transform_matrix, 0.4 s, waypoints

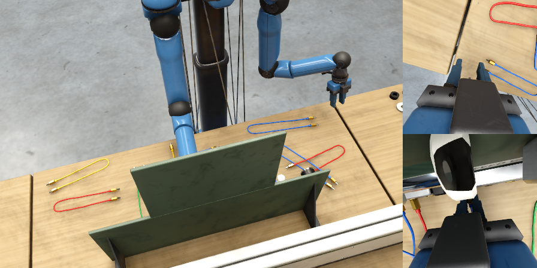R 630 -250 69, 35 0 -94, 0 -100 0, 15. L 297 491 133, 25 5 -97, 17 -99 0, 37. Base. Camera 1216 -311 1473, -57 10 -82, 24 97 -6
right matrix: 0.937 0.005 0.348 0.630 0.004 -1.000 0.001 -0.250 0.348 0.000 -0.937 0.069; gripper: 0.015
left matrix: 0.952 0.171 0.253 0.297 0.165 -0.985 0.046 0.491 0.258 -0.002 -0.966 0.133; gripper: 0.037
base: 0.000 0.000 0.000

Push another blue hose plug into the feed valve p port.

right matrix: 0.931 0.004 0.364 0.641 0.004 -1.000 0.001 -0.250 0.364 0.001 -0.931 0.070; gripper: 0.000
left matrix: 0.952 0.171 0.253 0.298 0.165 -0.985 0.046 0.491 0.257 -0.002 -0.966 0.133
